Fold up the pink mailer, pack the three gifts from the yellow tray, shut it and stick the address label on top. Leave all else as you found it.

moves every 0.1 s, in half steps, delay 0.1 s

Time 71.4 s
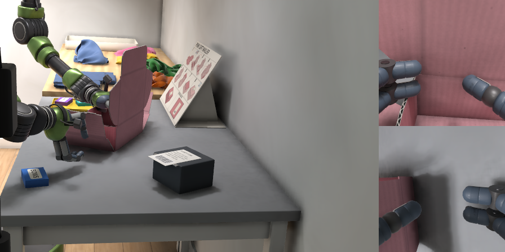C517 R431617567548570553481567428040t500471629i512528631m488528631e349551583 L457607649596510474474501403040t500529629i512472631m488472631e347559725

hold
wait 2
R499498502
R496496502
hold
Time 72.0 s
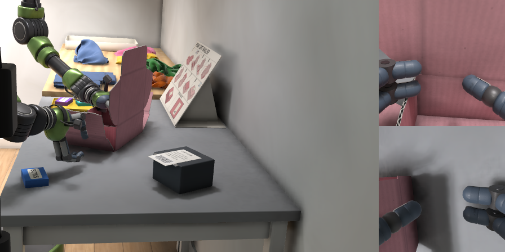C517 R431617567548570553481567428040t500471629i512528631m488528631e349551583 L457607649596510475474501403040t500529629i512472631m488472631e348559724

hold
hold
hold
R508506540509504494500
R517512580515508489500
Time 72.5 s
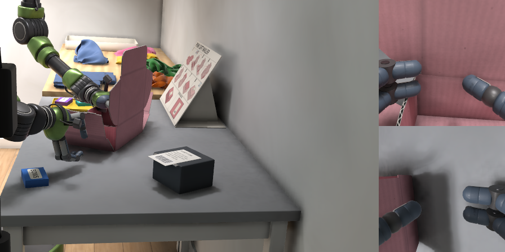C517 R430616568548570553481567428040t500471629i512528631m488528631e349551584 L457607649596510475474501403040t500529629i512472631m488472631e348559724

R522516611520510485500
R524512615520512485500
R522496601517514483500
R521480588513516485500
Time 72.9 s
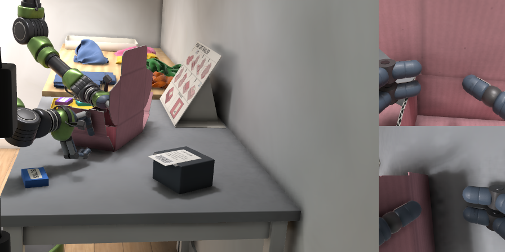C517 R434618584556560557482576437040t500471629i512528631m488528631e345555594 L457607649596509475474501403040t500529629i512472631m488472631e348559724

R517462576508516486500
R518454571502514487500
R518458571492514490500
R519468570482514490500
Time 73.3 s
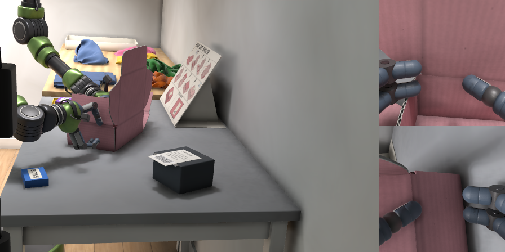C517 R438613597565553554483579441040t500471629i512528631m488528631e335558604 L457607649596509475475501403040t500529629i512472631m488472631e348559724

R514484556471510496500
R508498540461506504500t500497501
R504506525454502509500
R505510518455502512500
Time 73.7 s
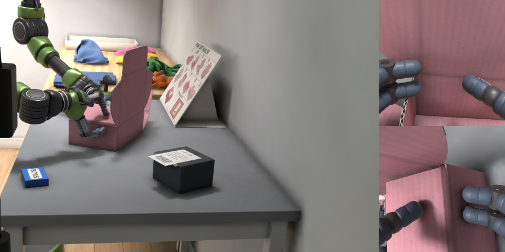C517 R440610605569560540481569430040t500472629i512528631m488529631e327560611 L457607649596510475474501403040t500529629i512472631m488472631e348559724

R504514515460500511500t500498501m500498500
R504518512466500510500
R505520511471498509500t500499501m500497500
R506522509471500509500t500501500i500499500m500498500
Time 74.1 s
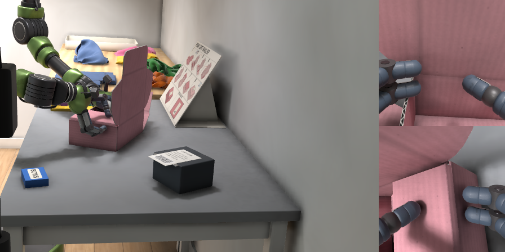C517 R440611606565572525477550417042t500470629i512528631m488530630e324560613 L457607649596509475474501403040t500529629i512472631m488472631e348559724

R504526508467502506500t500504499i500497499m500497500
R502530504459504503500m500497499
R500534503451504500500m500496499
R500534500450504499500i500498499m500496499 Lm500499500
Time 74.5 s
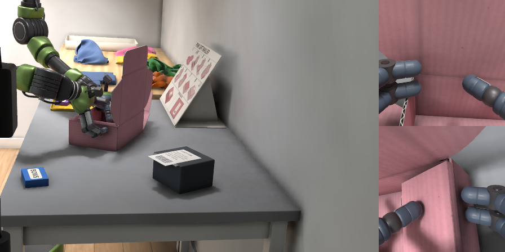C517 R441615607563577510475532409038t500473628i512526630m488530630e322560614 L457607649596509475475501403040t500529629i512472631m488472631e348559724

R498534496452502498500t500502500i500498500
R496532495457502499500m500497500
R496528492464500499500t500503500i500498500
R499522492470500501500i500498500m500498500
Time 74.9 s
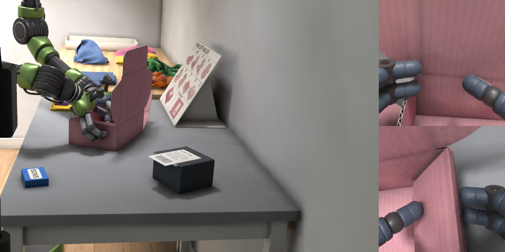C517 R441621606564576488474507404034t500474628i512524630m488526630e319560614 L457607649596509475475501403040t500529629i512472631m488472631e348559724

R499516492479500502500t500503499i500497500m500498500
R497510493t500503499m500498500
R497504493494500501500t500503499i500497500m500497500 Lm500501500
Rt500504499i500497499
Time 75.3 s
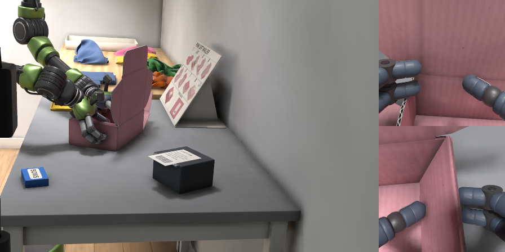C517 R440623604563575479474496404029t500477628i512522630m488524629e318560614 L457607649596509475475500403040t500529629i512472631m488471631e348559724

Rt500505499i500497499m500497500
Rt500506498i500497499m500497499
R500500500t500506498i500497499m500497499 L500500500500500500500
Rt500506498i500496499m500497499
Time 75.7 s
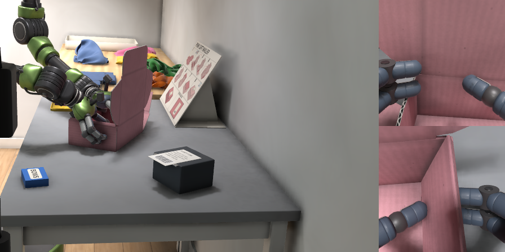C517 R440623604563574479474495404024t500478627i512519629m488521629e318560614 L457607649596510475475500403040t500529629i512472631m488472631e348559724

Rt500506498m500497499
Rt500507498i500494499m500496500
Ri500494498m500496499
Rt500508497i500493498m500496499
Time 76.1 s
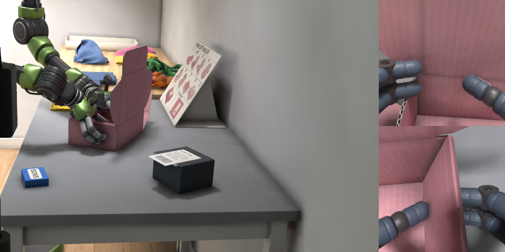C517 R440623604563575479474495404021t500480628i512519629m488519629e318560614 L457607649596510475475501403040t500529629i512472631m488472631e348559725

Rt500508496i500492497m500495498
Rt500509496m500494498
R500498497t500509496i500491497 L498504503498500499500
R501496496t500510495m500494498 L498506503496500495500
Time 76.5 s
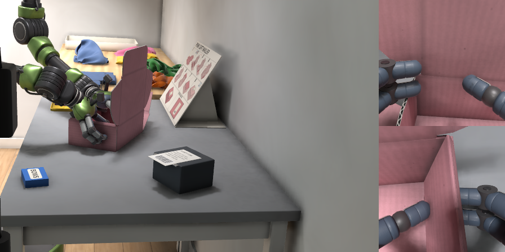C517 R440623604563575479474495404019t500482628i512518629m488518629e318560614 L457607649596510475475501403040t500529629i512472631m488472631e348559724

R502496494508500499500 L498508506
R502496494520500497500t500511495i500491497m500493498
R500496493532500496500t500512494i500491497
R500496493540500499500t500513493i500491496m500493497 L498508503498502496500
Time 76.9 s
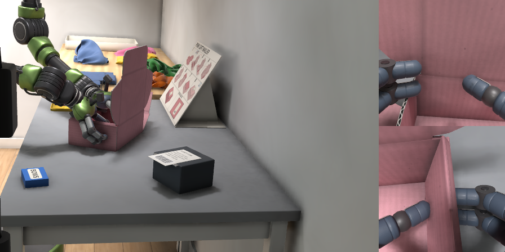C517 R440623604564575483474501403017t500482628i512516629m488516629e319560614 L458607649597509476476500403040t500529629i512472631m488472631e348559724

R502494494542498500500t500514493m500492497 Lm500499500
R502494494542498500500t500514492i500491497
R501494496532498500500t500515491m500491496
R501494496522500501500m500490495
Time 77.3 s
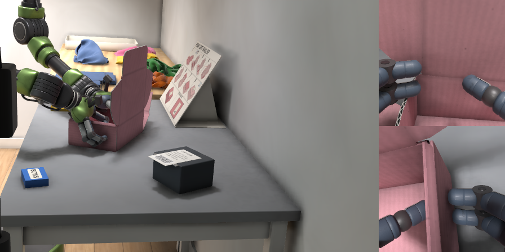C517 R440623603563577501474522406016t500482629i512513628m488517629e323560613 L457607649596509475475500403040t500529629i512472631m488472630e348559724

R500494497501500498500t500516489m500489495
R500494497482502497500
R500492497467502499500t500517489
R500492497460502498500t500518488i500491496m500488494
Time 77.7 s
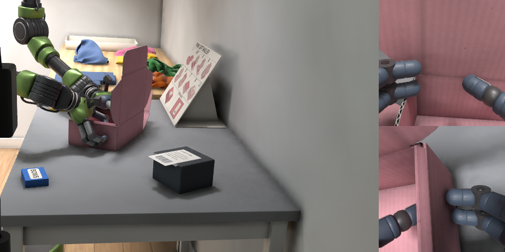C517 R440623603564577500474521406015t500482628i512513628m488516629e321560614 L457607649596509475475500403040t500529629i512472631m488472630e348559724

R501492498470502498500
R501494498482500497500t500517489i500490496m500489495 Lm500501500
hold
hold
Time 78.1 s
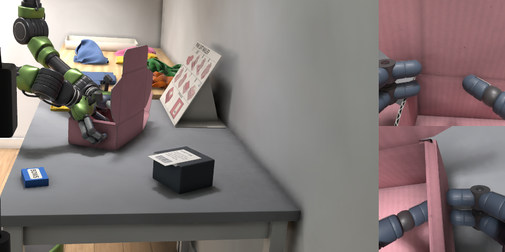C517 R440622603564576486474505404009t500486627i512512628m488513628e319560614 L457607649596510475475500403040t500529629i512472631m488471630e348559724

hold
hold
R501500498488500499500
R501504498482500502500
R501504498493500500500i500489495m500490495
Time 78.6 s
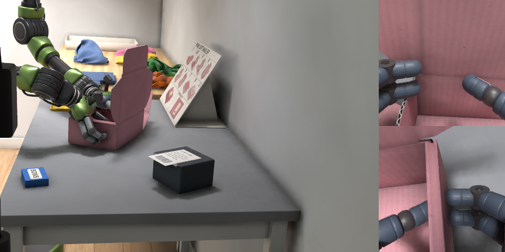C517 R440622602564575484474502404008t500487627i512511628m488512628e319560614 L457607649596510475475500403040t500529629i512472631m488472630e348559724

R500502500516500499500
R500500500534500497500t500513491i500490496m500492496
R500498500540500499500t500512493i500492497m500493497 Lm500501500
R500494500540498499500t500514491i500491497m500491496
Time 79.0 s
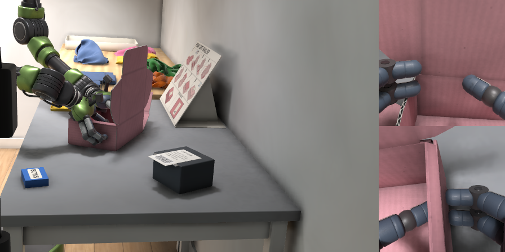C517 R440623602564577490474509404007t500487627i512511628m488512628e321560614 L457607649596510475475500403040t500529629i512472631m488472630e348559724

R500494500534498500500t500516489i500490496m500489495
R500494503513500499500t500517488m500488494
R500494503488502499500
R500494503470502498500t500517487m500487494
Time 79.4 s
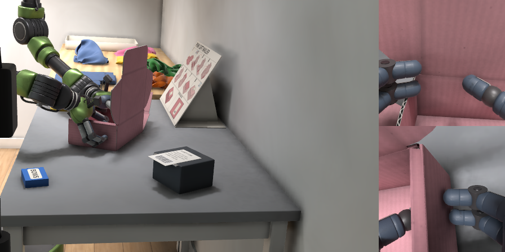C517 R440622602563577501474523406008t500487628i512510628m488514629e322560613 L457607649596510475475500403040t500529629i512472631m488472630e348559724

R500494503465502497500
R499496502474500499500
R499496502486500500500
R500498500496500499500
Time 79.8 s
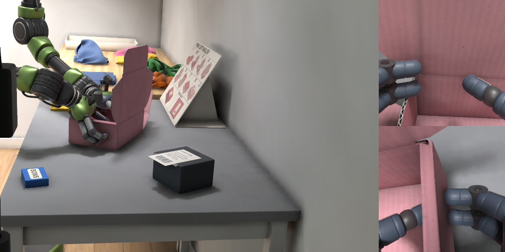C517 R441622602564576487474506404006t500488628i512511629m488512629e319560614 L457607649596510475475500403040t500529629i512472631m488472631e348559724

hold
hold
hold
R506500499486496502500t500512492i500492497m500492497
R511502498473494503500t500509494i500495498m500494498
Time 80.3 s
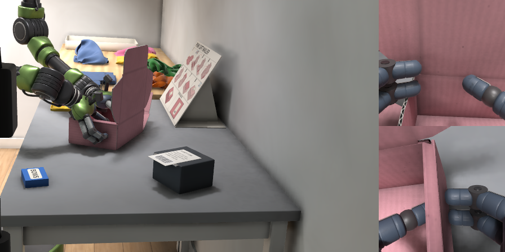C517 R441622602564575486474504404006t500488627i512510629m488512629e319560614 L457607649596510475475500403040t500529629i512472631m488472631e348559724

R512508496473494503500t500507495i500496499m500496498 Lm500501500
R507516497t500506496i500497499m500498499
R501522498t500505497
R500526500t500504498m500499500
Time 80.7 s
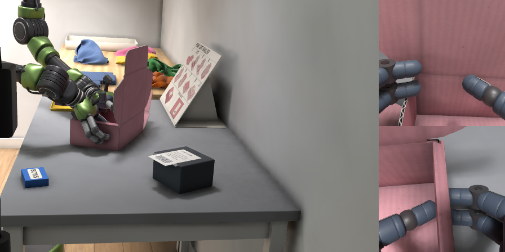C517 R442623602563574478476492403006t500488627i512512630m488511629e321560614 L457607649596509475475500403040t500529629i512472631m488472631e348559724

R498528499t500503499i500497499
R498532499t500502499
R498534499t500501500m500499500
R498534499
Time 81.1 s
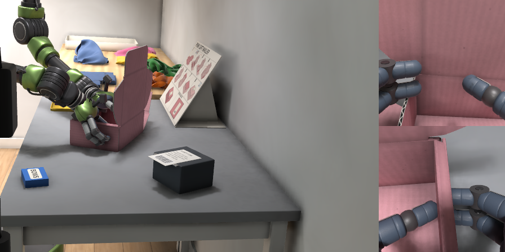C517 R442624602562575477475491403006t500489626i512512630m488512629e322560613 L457607649597509476475500403040t500529629i512472631m488473631e348559724

Ri500497499m500500499
R498528499499496494500
Ri500497499
Rm500499500
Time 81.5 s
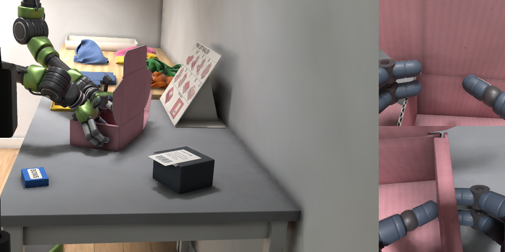C517 R442625602561576476475490404006t500489627i512512630m488512629e322560613 L457607649597509476476500403040t500529629i512472631m488473631e348559724

hold
hold
Ri500496499
L495490504498502503500m500499500
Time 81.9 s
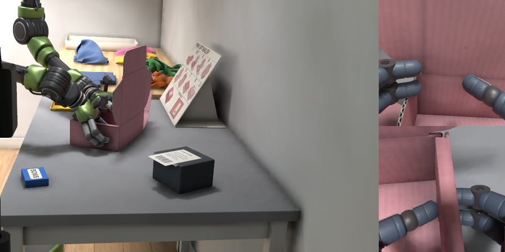C517 R442625602561576476475490404006t500489627i512513630m488513629e322560613 L457607649597509476476500403040t500529629i512472631m488473631e348559724

L487460508499504512500
R498524499 L482440512498506523500
L488438514500504532500
Rt500501500m500498500 L494452515498504538500
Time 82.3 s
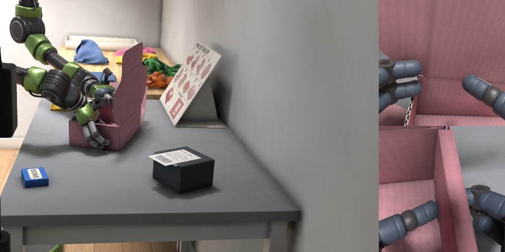C517 R442627601562575476475490404006t500489627i512513630m488512629e322560613 L455600650594519473473497404040t500529629i512472631m488472631e342558728

L500464514500504542500
L502470514499504546500
L502474514501504550500
L503474517501504550500
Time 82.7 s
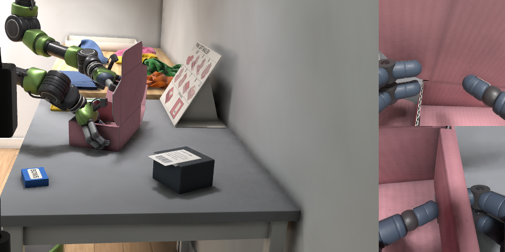C517 R442627601562575477476490403006t500489627i512513630m488512629e322560613 L455595652586541470472489405040t500529629i512472631m488472631e339558728

L503474517501504550500
L502474518501504550500
L503474520500504552500
L504476525500506552500
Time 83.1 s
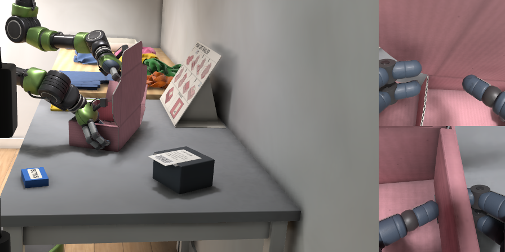C517 R442627601562575477476490403006t500489627i512513630m488512629e322560613 L455591655570564468473482405040t500529629i512472631m488472631e342559725

L509476533499506550500
L513478548494508550500
L517484576488508545500
L525490603483510542500
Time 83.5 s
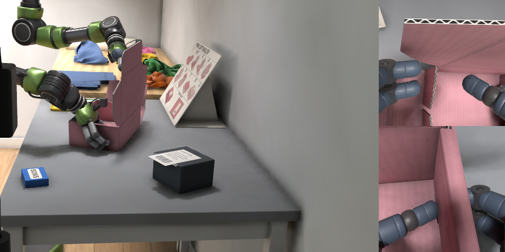C517 R442627601562575477476490403006t500489627i512513630m488512629e322560613 L456588662548580463476472407040t500529629i512472631m488472631e351560720

L529496626479510537500
L533502633477510533500
L533522633472510529500
L531548620470508525500
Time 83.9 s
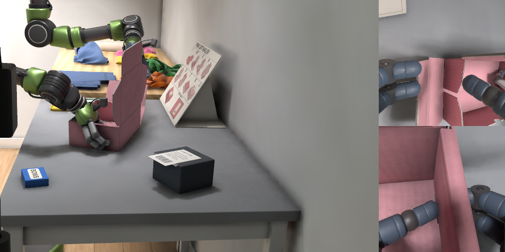C517 R442627601562575477476490403006t500489627i512513630m488512629e322560613 L461588683529582450478455413040t500529629i512472631m488472631e363559719

L523584589469506520500
L514614554470504515500
L505634521471502509500
L499630502477500505500
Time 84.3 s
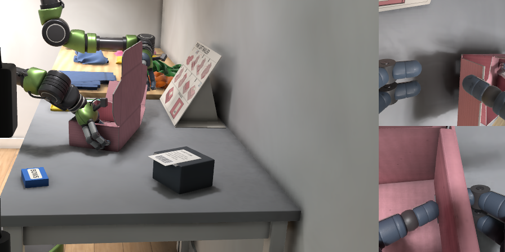C517 R442627601562575477476490403006t500489627i512513630m488512629e322560613 L464605695519573435481438424040t500529629i512472631m488472631e375558723

L495590494
L495546497
L497514498
hold
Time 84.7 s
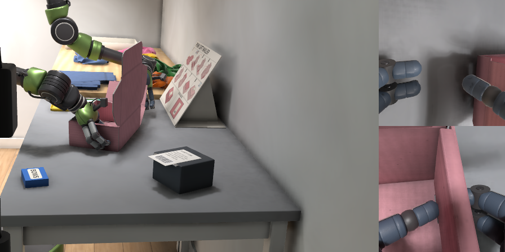C517 R442627601562575477476490403006t500489627i512513630m488512629e322560613 L463616694519569430482433428040t500529629i512472631m488472631e379557725

hold
hold
L498498499499500502500
Ri500497499
R496502502i500499500m500499500
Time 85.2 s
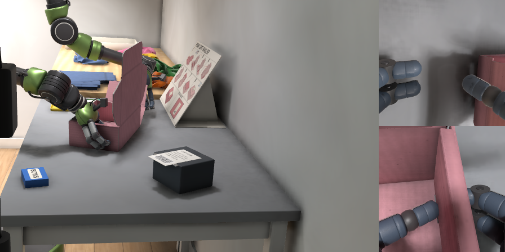C517 R442627601562575477476490403006t500489627i512513630m488512629e322560613 L463616694518569430482433428040t500529629i512472631m488472631e379556725

R496496502t500499500i500501500m500501500
R496488502503498495500t500497500i500502500m500503500
R497480500506500495500t500496500i500503500m500504500
R496476499509500494500
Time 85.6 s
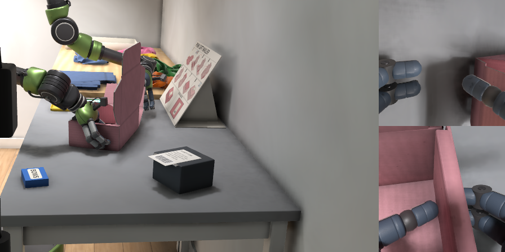C517 R443625602563575478476492403011t500487627i512515631m488515630e321560613 L464616694518569430482432428040t500529629i512472631m488472631e379557725

R497478500511500495500m500501500
R497486500511500495500t500498501i500501500
R498492499512500496500t500502503i500495500m500496501
R498500499
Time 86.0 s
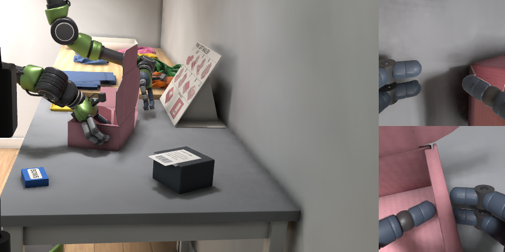C517 R442622602565574483476498403013t500485628i512516631m488515630e321560614 L463616694518569430482432428040t500529629i512472631m488472631e379557725

R498506499508500499500i500495500m500496501
R497512500t500505500i500495500m500499500
R497516500t500500499i500495500
R497520500t500501499i500499499m500499499
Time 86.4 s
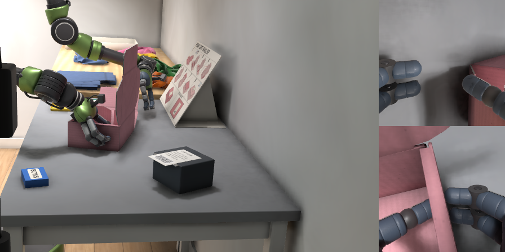C517 R442624602565574485476502403007t500488630i512510631m488513631e321560614 L463616694518569430482432428040t500529629i512472631m488472631e379557725

R497520500t500503498i500498498m500496498
R497518500t500507497i500496497m500494498
R497518500t500508496i500494497m500493497
Ri500494497m500493497
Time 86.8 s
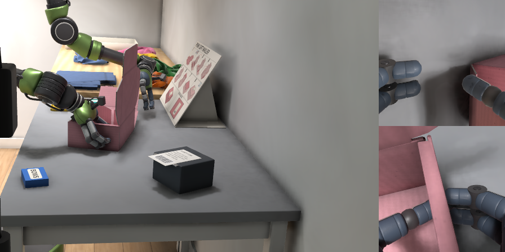C517 R442625602564575485475501403005t500490628i512510630m488513630e322560613 L463616694518569430482432429040t500529629i512472631m488472631e379556725

hold
R497514500501498498500t500506496
hold
hold
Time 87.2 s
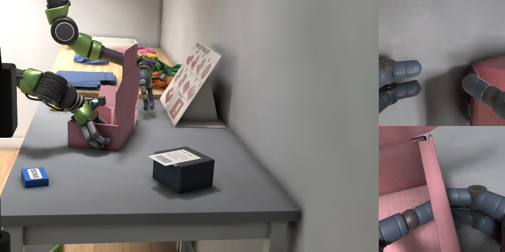C517 R443625602564575485476501403004t500490628i512510630m488513630e322560613 L463616694518569430482432428040t500529629i512472631m488472631e379556725

L494500498500498500500
L460502494500488500500
L423504485497476500500
L407508459490472500500
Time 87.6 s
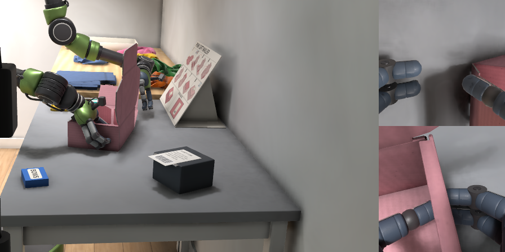C517 R443625602564575485476501403004t500490627i512510630m488513630e322560613 L459617693522569431486432428040t500529629i512472631m488472631e371558723

L417510430482474497500
L448512407477480494500
L471508399474482492500
L485494406478484489500
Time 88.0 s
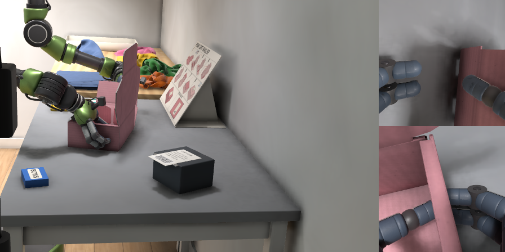C517 R443625602564575485476501403004t500490627i512510630m488512630e322560613 L448618680533561428494425434040t500529629i512472631m488472631e355560718

L488478416482484490500
L491462425488486489500
L492454428494486488500
L492458428504486488500
